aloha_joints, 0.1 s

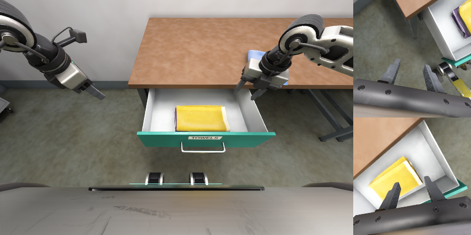R joints 78 63 -79 114 -98 86 -107, 422 -260 849, 12 5 -99, -37 -92 -9, 56. L joints 89 74 -84 126 -97 82 8, 396 273 892, 25 -7 -97, -68 -72 -13, 53. Torso joints 320. Base. Head 0 58. Camera 109 0 1179, 53 0 -85, 0 -100 0
[1.549, 1.287, -1.471, 2.199, -1.689, 1.428, 0.145, 0.49, 1.354, 1.104, -1.374, 1.994, -1.718, 1.500, -1.874, 0.51, 0.320, 0.000, 0.000, 0.000, -0.001, 1.011]

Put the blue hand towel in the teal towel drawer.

[1.549, 1.288, -1.471, 2.198, -1.689, 1.428, 0.145, 0.49, 1.352, 1.159, -1.349, 2.003, -1.738, 1.466, -1.769, 0.53, 0.320, 0.000, 0.000, 0.000, -0.002, 1.010]
